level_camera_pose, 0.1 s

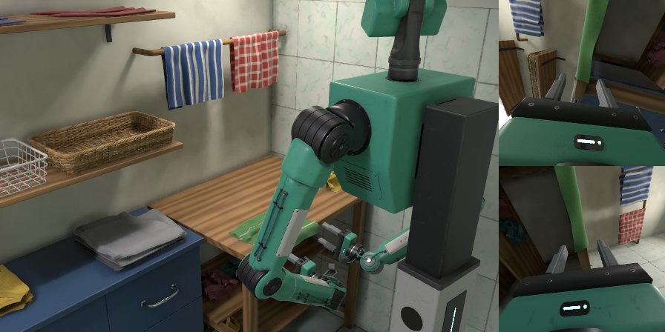R 272 912 1559, -72 -18 67, 14 -98 -11, 60. L 104 912 1380, -72 -17 67, -12 98 12, 60. Base. Camera 894, 0 38 92, 100 0 0
R568728640428482567514402489060 L526728595428483567488598512060 B500500500

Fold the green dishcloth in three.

R566727643428482567514402489060 L522728598428483567488598512060
